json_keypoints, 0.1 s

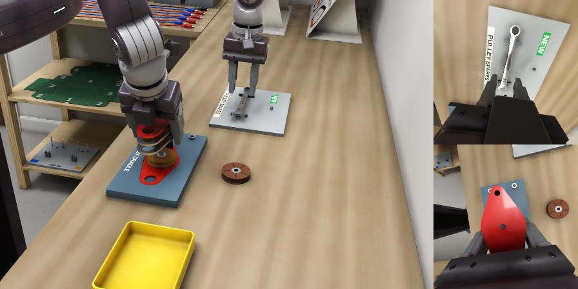R 402 -24 87, -6 40 -91, 99 11 -2, 68. L 482 271 67, -1 0 -100, 99 10 -1, 38. Base. Camera 725 -704 517, -25 82 -52, 95 32 4
{"right": {"points": [409.8, -72.1, 196.9, 358.9, -28.7, 88.1, 445.9, -19.1, 86.5]}, "left": {"points": [483.5, 271.0, 187.3, 510.7, 273.9, 67.0, 453.5, 267.9, 67.6]}, "base": [0.0, 0.0, 0.000]}

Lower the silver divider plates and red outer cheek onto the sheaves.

{"right": {"points": [413.0, -71.3, 196.2, 367.3, -27.6, 87.0, 444.5, -19.3, 85.7]}, "left": {"points": [484.1, 270.7, 187.1, 511.3, 273.7, 66.7, 454.1, 267.7, 67.4]}}
